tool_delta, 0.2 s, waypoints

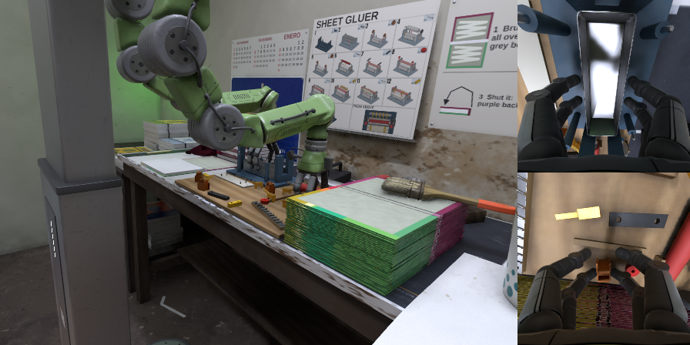R 163 292 849, 0 100 1, 64 -1 77, 34, tips 18 -25 146, 18 25 147, -18 17 150, -18 -18 150. L 33 272 1201, 1 100 -1, 75 0 66, 68, tips 18 42 147, 18 -42 147, -18 -42 147, -18 42 147. Base. Camera 1185, 1 25 97, 100 -5 0

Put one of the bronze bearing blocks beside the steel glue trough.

R501501489500500499501t500500500i500500500m500487496r500514496 L501498477500500501483t500489500i500511500m500511500r500489500 B500500500
